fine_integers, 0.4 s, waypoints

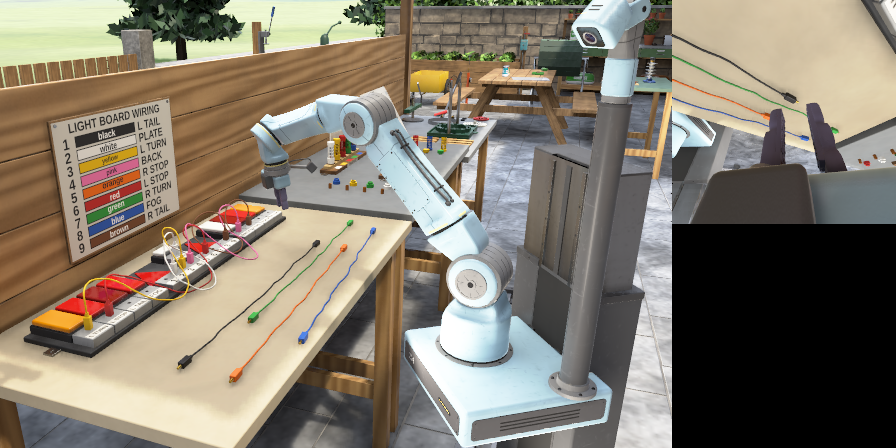R 399 -467 975, -16 -3 -99, 24 -97 -1, 22. Base. Camera 631 1047 1460, -23 -91 -33, -97 24 0
39872,-46700,97539,30971,3701,-2478,2181,0,0,0

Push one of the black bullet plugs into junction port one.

35940,-43995,95485,28426,7963,-6635,2180,-4,-7,0
